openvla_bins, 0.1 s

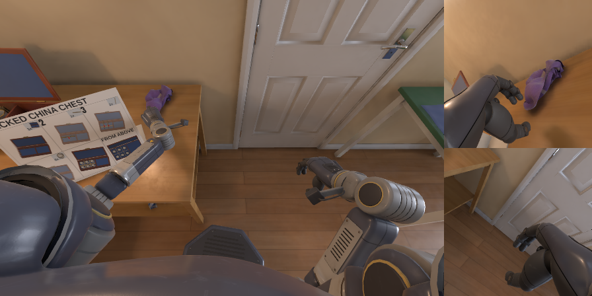R 258 101 533, 0 52 86, -10 -85 52, 46, tips 14 16 124, 24 77 125, 7 77 125, -10 40 66, -21 39 60. L -311 -140 824, -30 1 95, 43 89 12, 42, tips 15 -19 124, 23 -75 126, 6 -75 125, -10 -40 66, -22 -39 60. Base. Head 9 59. Camera 1476, 0 -52 -86

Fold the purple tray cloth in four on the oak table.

128 128 128 128 128 128 122 128 128 128 128 128 128 128 128 128 128 128 128 128 128 128 122 124 134 129 126 125 110 128 128 128 128 128 128 128 128 128 128 128 128 128 128 128 128 128 128 128 128
